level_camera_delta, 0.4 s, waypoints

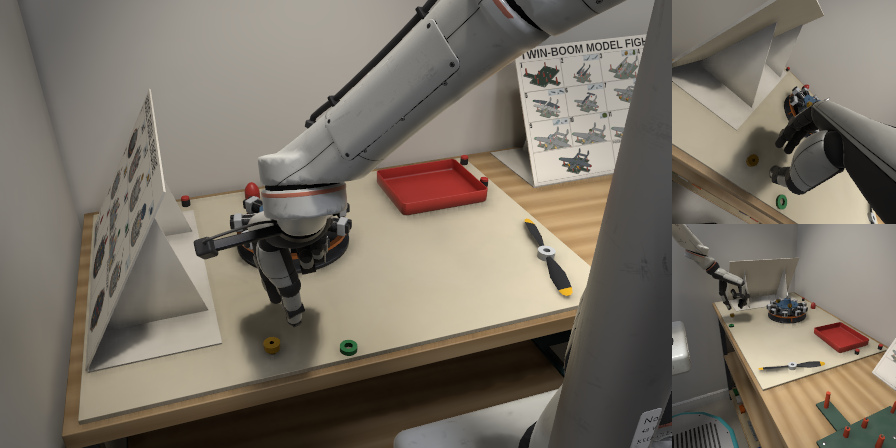R -79 542 687, 9 99 4, -33 -1 94, 34, tips 22 38 177, 34 94 178, 9 94 178, -14 57 94, -30 55 85. Base. Camera 628, -1 52 86, 100 2 0

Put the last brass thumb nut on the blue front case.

R496505476499489500499t500500500i500499500r500500500l500500500 B500500500
